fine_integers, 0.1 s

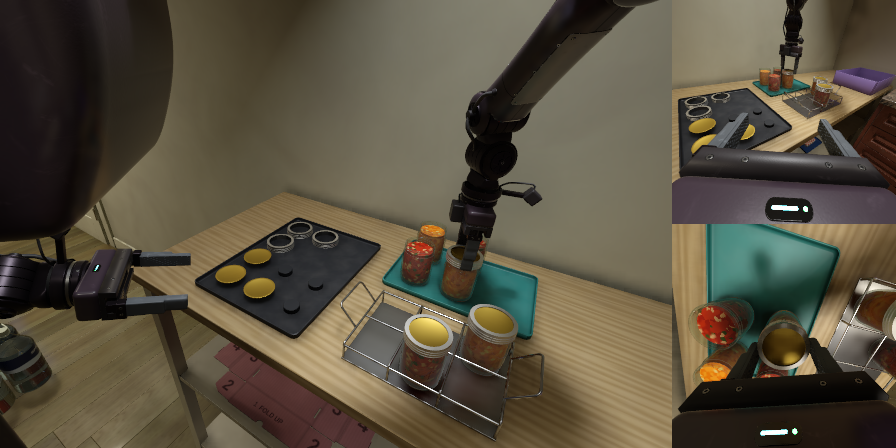R 290 -596 109, 0 0 -100, -90 43 0, 70. L 248 -63 154, 12 -98 -17, -99 -12 0, 100. Base. Camera -192 -202 476, 85 -21 -48, -22 -98 3
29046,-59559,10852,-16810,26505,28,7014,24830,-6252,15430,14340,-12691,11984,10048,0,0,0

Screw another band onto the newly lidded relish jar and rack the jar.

29009,-59604,10503,-14193,27997,43,6228,24834,-6292,15430,14337,-12690,11986,10048,12,-5,0
